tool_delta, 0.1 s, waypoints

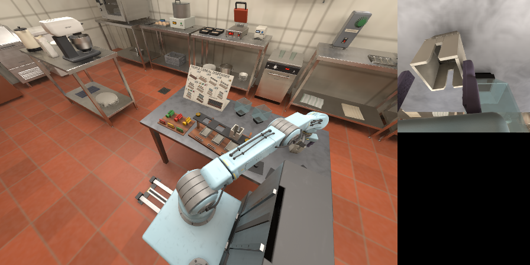R 617 683 503, 0 100 0, -95 0 30, 72. Base. Camera 778, 0 76 65, 100 0 0

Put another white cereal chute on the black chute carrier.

R499498511501501501500 B501500500
